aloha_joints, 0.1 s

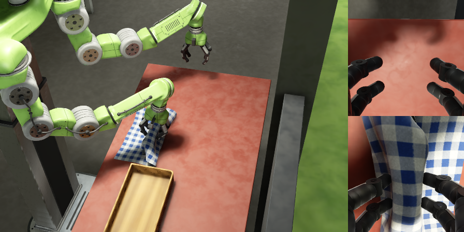R joints -39 5 45 55 127 149 -18, 396 103 832, -20 0 -98, -98 0 20, 36, tips 18 -25 147, 18 27 147, -18 26 147, -18 -26 147. L joints 38 11 57 43 124 142 -94, 475 509 909, 0 0 -100, 100 0 0, 60, tips 18 38 147, 18 -38 147, -18 -37 147, -18 38 147. Torso joints 701. Base. Camera 885 -1092 2241, -22 66 -72, 96 27 -4
[0.669, 0.192, 0.987, 0.745, 2.171, 2.483, -1.637, 0.47, 0.018, 0.038, 0.147, 0.018, -0.038, 0.147, -0.018, -0.037, 0.147, -0.018, 0.038, 0.147, -0.688, 0.086, 0.783, 0.952, 2.221, 2.593, -0.323, 0.28, 0.018, -0.025, 0.147, 0.018, 0.027, 0.147, -0.018, 0.026, 0.147, -0.018, -0.026, 0.147, 0.701, 0.000, 0.000, 0.000]

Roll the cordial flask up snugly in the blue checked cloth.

[0.669, 0.188, 0.992, 0.746, 2.170, 2.486, -1.639, 0.48, 0.018, 0.038, 0.147, 0.018, -0.038, 0.147, -0.018, -0.038, 0.147, -0.018, 0.038, 0.147, -0.761, -0.049, 0.818, 1.145, 2.170, 2.507, -0.219, 0.15, 0.018, -0.009, 0.142, 0.018, 0.004, 0.139, -0.018, 0.003, 0.139, -0.018, -0.003, 0.139, 0.701, 0.000, 0.000, 0.000]
